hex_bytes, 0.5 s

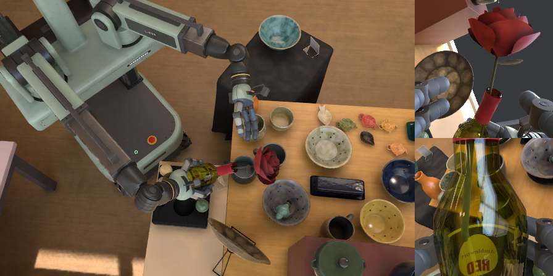R -62 1147 351, 57 68 46, 30 35 -89, 61, tips 0 -41 145, 12 36 146, -12 37 146. L 71 1029 442, 7 23 -97, -41 -88 -24, 66, tips 0 42 145, 12 -41 147, -12 -41 146. Camera 1988, -4 92 39, 100 4 0

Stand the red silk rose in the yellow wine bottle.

6AF8837017BEB81624A3B8008008008008008008008008008007FD7F0800801800797800800800800800800800800800
